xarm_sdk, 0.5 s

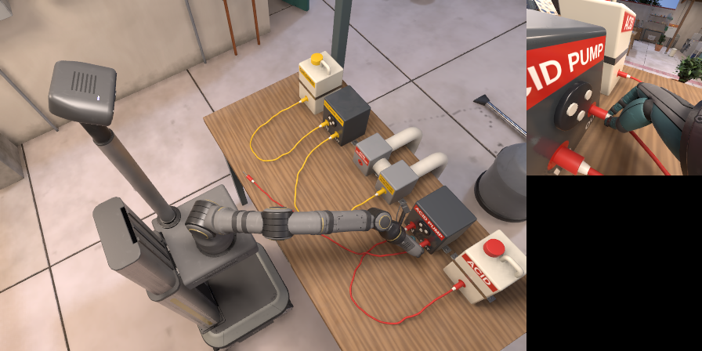R 626 -384 914, 56 -1 -83, -1 -100 0, 0, tips 10 32 104, 13 47 106, 6 37 53. Base. Camera 91 -539 2106, 17 48 -86, 87 -48 -10
arm.set_servo_cartesian([626.4, -384.4, 913.8, -180.0, -34.0, -0.8])
arm.set_gripper_position(0)
arm.move_thumb(10.2, 31.7, 104.3)
arm.move_index(13.4, 46.5, 106.4)
arm.move_middle(5.6, 37.5, 52.9)
base.move(0.0, 0.0, 0.0)

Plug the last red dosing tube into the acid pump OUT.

arm.set_servo_cartesian([628.2, -384.7, 912.8, -179.6, -34.5, -0.2])
arm.move_thumb(15.1, 53.9, 94.5)
arm.move_index(18.2, 20.6, 93.6)
arm.move_middle(5.6, 37.5, 53.6)
base.move(0.1, 0.1, 0.1)
